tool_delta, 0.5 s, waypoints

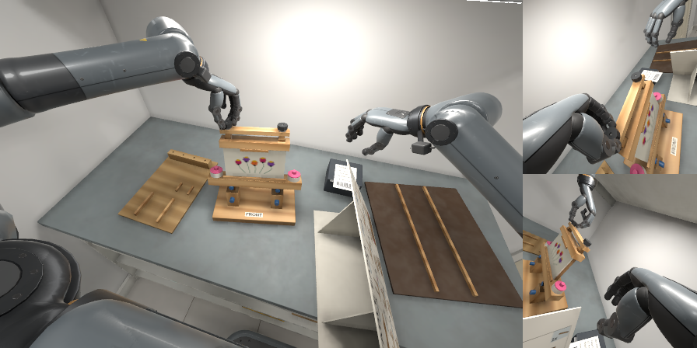R 259 387 443, -16 97 21, -57 -26 78, 34, tips 17 22 123, 26 72 125, 6 73 125, -15 72 121. L -94 358 496, -1 98 -17, -66 -14 -74, 17, tips 19 -30 123, 25 -66 125, 6 -62 124, -14 -42 56. Base. Head 17 49. Camera 685, 0 75 66, 100 0 0

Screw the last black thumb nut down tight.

R500500500500500500501t500499500i500500500m500500500r500500500 L500501500500500520486t500474490i499517494m500511495r500500500 B500500500
